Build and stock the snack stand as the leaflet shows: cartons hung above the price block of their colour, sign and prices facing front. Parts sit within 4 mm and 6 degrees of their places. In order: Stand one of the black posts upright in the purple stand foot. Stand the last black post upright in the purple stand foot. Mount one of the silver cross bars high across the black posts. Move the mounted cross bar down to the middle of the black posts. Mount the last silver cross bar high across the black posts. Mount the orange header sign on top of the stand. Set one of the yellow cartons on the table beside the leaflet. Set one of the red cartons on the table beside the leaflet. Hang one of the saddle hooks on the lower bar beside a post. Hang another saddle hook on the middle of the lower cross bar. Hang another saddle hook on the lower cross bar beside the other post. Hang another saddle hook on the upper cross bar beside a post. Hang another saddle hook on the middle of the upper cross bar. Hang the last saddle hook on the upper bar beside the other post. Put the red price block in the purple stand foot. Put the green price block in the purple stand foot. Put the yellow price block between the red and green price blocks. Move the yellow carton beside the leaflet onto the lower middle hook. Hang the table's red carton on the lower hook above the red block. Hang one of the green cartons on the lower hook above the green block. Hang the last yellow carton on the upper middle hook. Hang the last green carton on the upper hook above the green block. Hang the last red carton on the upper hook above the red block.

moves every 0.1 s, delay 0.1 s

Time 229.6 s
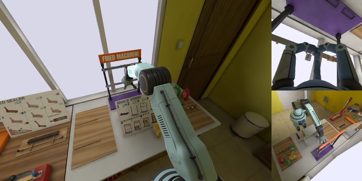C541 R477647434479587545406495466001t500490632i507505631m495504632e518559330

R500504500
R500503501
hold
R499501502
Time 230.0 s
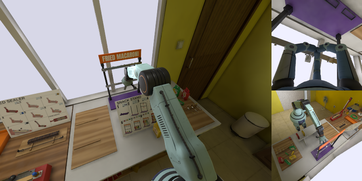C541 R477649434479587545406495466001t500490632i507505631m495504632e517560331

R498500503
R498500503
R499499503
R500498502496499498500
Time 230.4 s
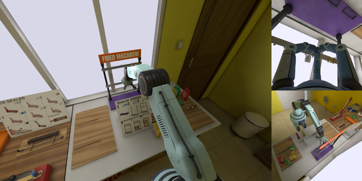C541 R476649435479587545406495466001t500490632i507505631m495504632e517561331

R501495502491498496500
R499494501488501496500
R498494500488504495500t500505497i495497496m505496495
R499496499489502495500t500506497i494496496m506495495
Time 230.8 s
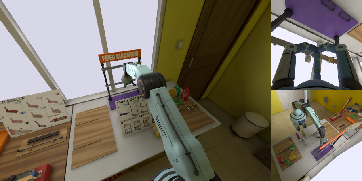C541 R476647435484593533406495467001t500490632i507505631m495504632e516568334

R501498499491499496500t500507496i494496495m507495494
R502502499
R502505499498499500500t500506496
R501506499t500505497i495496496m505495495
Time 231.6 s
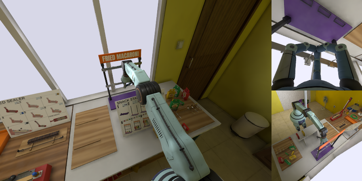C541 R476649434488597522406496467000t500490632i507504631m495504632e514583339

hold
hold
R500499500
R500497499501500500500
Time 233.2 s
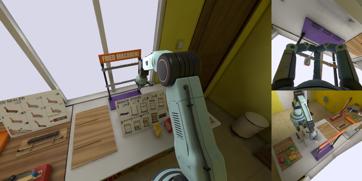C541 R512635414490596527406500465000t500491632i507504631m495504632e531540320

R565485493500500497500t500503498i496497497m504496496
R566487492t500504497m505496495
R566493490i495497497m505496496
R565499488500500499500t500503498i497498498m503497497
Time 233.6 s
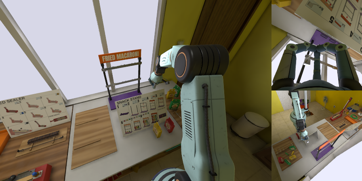C541 R540629411492596528407503465000t500491632i507504631m495504632e543534315

R563506485500501498500
R563514482
R560521480498502499500
R556526478497502500500
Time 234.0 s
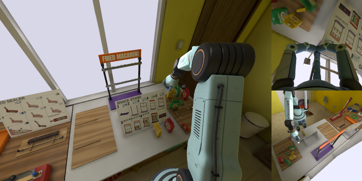C541 R568633404494596528406504466000t500491632i507504632m495504632e554531312

R552532476496502499500m504497497
R550536473496503499500
R546539471495503500500
R543541469495502501500t500504498i496497497m504496496
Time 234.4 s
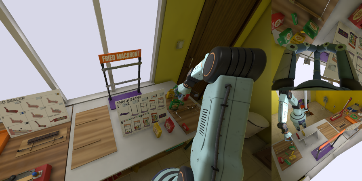C541 R590647393495597522405502469000t500491632i507504632m495504632e564535313

R538543467494502501500i495497497m505496496
R535545466493502501500i496497497
R531547466493501501500t500503498i497498498m504497497
R527549468494500501500
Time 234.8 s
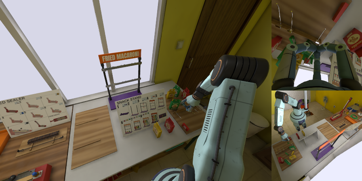C541 R606666378493599514404497471000t500491632i507504632m495504632e576542317

R520548478495499502500
R511542493498498502500
R500529511502498501500
R493516522505499501500
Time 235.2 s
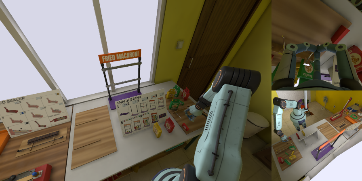C541 R613686371489599508405492470000t500491632i507505632m495504632e586554322

R492507520505499501500i496497497m504496496
R495503512503500501500t500504498i495497497m505496496
R498501506502500501500t500503498i496498498m504497497
R499500502
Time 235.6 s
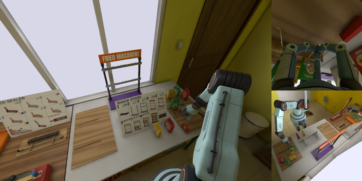C541 R610689379487598513405492468000t500491632i507504632m495504632e587559325

hold
Rt500504498i496497497m504496496
Rt500504497i495497496m505496495
Rt500505497
Rt500503498i496497498m504496497
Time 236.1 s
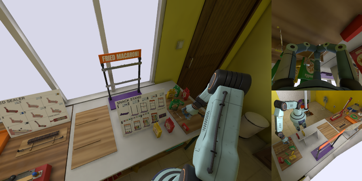C541 R610689379487598514406492468000t500491632i507505632m495504632e587559325

hold
hold
R499502502502498501500
R499504504504497502500t500505497i495497496m505496495
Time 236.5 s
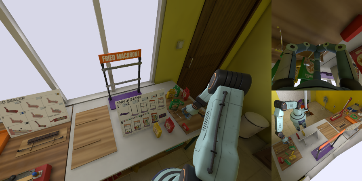C541 R610689379487598514406492468000t500490633i507504632m495504633e587559325

R499506503m506496495
R500507502502499501500m505496495
R499506501501499500500t500504498i496498498m504497497
R500504501
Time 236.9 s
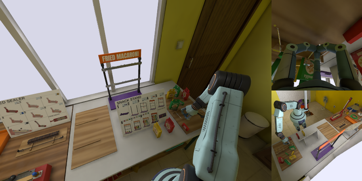C541 R610691380485597518407492465000t500491633i507504632m495504633e588561326

Ri496498497
R500501501i496497497m505496496
R499501502t500505497i495497496m505496495
R499500503t500504497i496497497m504496496
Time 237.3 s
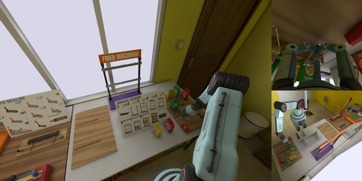C541 R610692380485597518407492465000t500491633i507504632m495504633e588562326

R499500503
R499500502499500500500
R499498502496499498500
R500495502492498497500
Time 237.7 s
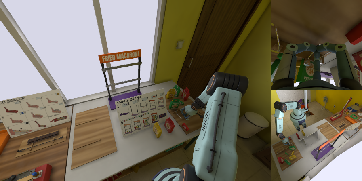C541 R609692382485597517407492465000t500491633i507504632m495504633e587563327

R499494502489501496500
R497495501489504496500
R498496501492502496500
R500497501494499497500
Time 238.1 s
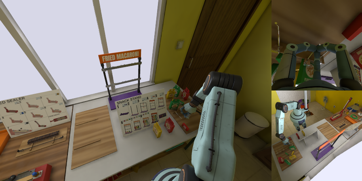C541 R609690381490599504406492467000t500491633i507504632m495504633e584564329

R501499500
hold
hold
hold
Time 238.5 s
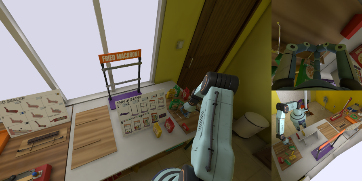C541 R609689381492600499406492467000t500491633i507504632m495504633e583565330

hold
R500499500497499500500
R500498500495499499500
R500500500496499499500
R500502500
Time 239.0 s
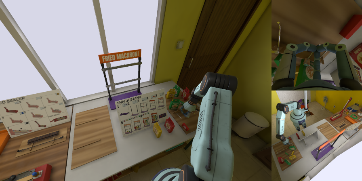C541 R609689381493600495406492466000t500491633i507504632m495504633e583566331

R500505500
R500506500
R500506499
R500506499
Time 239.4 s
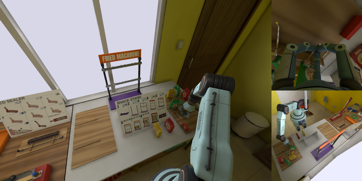C541 R610691381493600493406491466000t500491633i507504632m495504633e583567332

R500506499
R500505499t500504498
hold
R500504499
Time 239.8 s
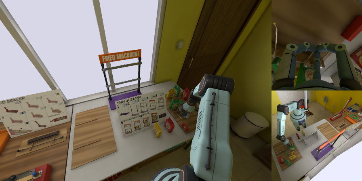C541 R610692381493600494406492466000t500491632i507504632m495504632e583568332

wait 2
R499503499t500503498i497498497m504497497
R499502499t500500499i501500499m499499499
Rt500496500i505502500m494502500
R500501499t500495501i506503501m492503501
R500498500t500494501m492504501
R500494500t500496501m496502501
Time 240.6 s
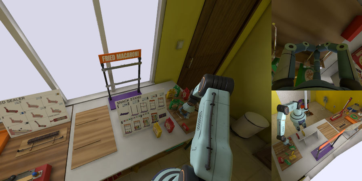C541 R609693381493600493406491466008t500487632i510506632m491506632e583568332

R500492500503500501500t500499500
R500491500507500502500
R500492500511500502500
R500495499513500502500
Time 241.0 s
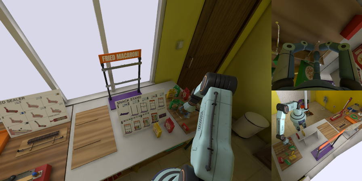C541 R609690381492600498407492465015t500484633i513507633m486508633e583565330

R500496499515500502500
R501497500515500502500
R502498500510500502500
R501499501504500501500
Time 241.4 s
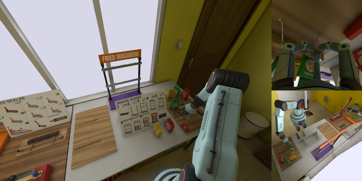C541 R609688382489598519407496464014t500485632i513508633m486508633e585558325

hold
hold
hold
R500496499
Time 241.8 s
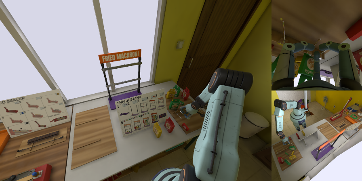C541 R609687382488597522407497464014t500485632i513508633m486508633e586558325

R501491499500500499500
R507488497499502497500
R516487494497503493500
R527492491496505488500
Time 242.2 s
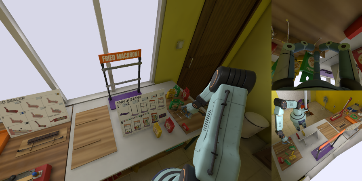C541 R612683381492597521406500466014t500485632i513508633m486508633e585555323

R534498491497506485500
R535499495499506484500
R532497499501505485500
R526496503503504487500
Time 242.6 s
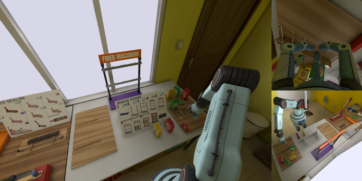C541 R626682378514597518406519473014t500485632i513508633m486508633e585553322

R520495505504502490500
R516495507505501492500
R514494509506501492500
R511494510507500494500
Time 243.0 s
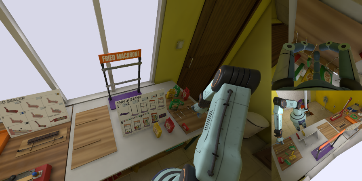C541 R635680380528593524408533478014t500485632i513508633m486508633e585553322

R508493512508499495500
R506494512507499496500
R503495512507498498500
R500495512507497500500
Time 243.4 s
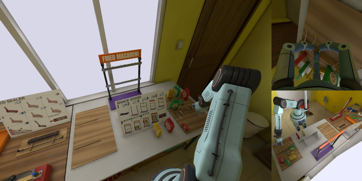C541 R638677386533588534411541480014t500485632i513508633m486508633e585553322

R498495512507497501500
R495496511507497502500
R492497511507496503500
R490498509505496505500
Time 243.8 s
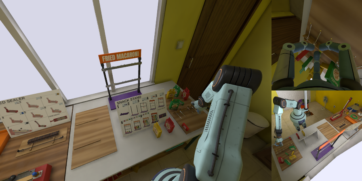C541 R637675391531584544411542481014t500485632i513508633m486508633e586553321

R487500507504496506500
R485501505503495507500
R484502504502495508500
R482503501501496508500
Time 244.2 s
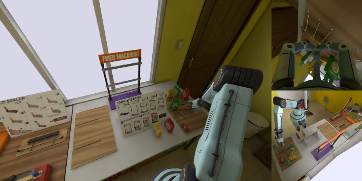C541 R630675394520584551409535477014t500485632i513508633m486508633e586553321

R480504498500495509500
R477505493498495511500
R474508488495495513500
R472510481492495514500
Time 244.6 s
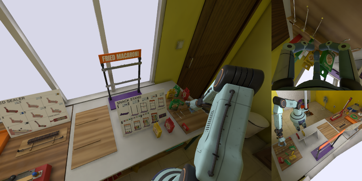C541 R621677392504586550407521471014t500485632i513508633m486508633e586553321

R473512476489495513500
R480518478490497510500
R487524484492498507500
R494521492
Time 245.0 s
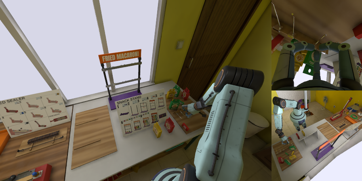C541 R610684383487592538407502464014t500485632i513508633m486508633e587553321

R498514497
R500507499
R500502500
hold
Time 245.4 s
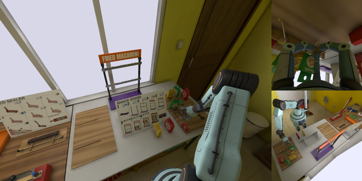C541 R609689382485592536407499463014t500485632i513508633m486508633e589558323

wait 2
R500505500
R500510500499500501500
R500512500
R500510500
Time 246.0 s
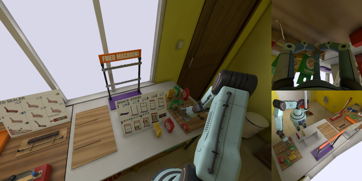C541 R609691382484592535407498463014t500485632i513508633m486508633e589559324

R500507500
R500504500
R500502500
hold
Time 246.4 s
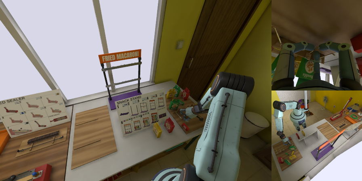C541 R609694382484592535407498463014t500485632i513508633m486508633e590562325

hold
Rt500505500i496497500m505497500
hold
Rt500505500i496498500m505497500
Rt500499500i499500500m505497500
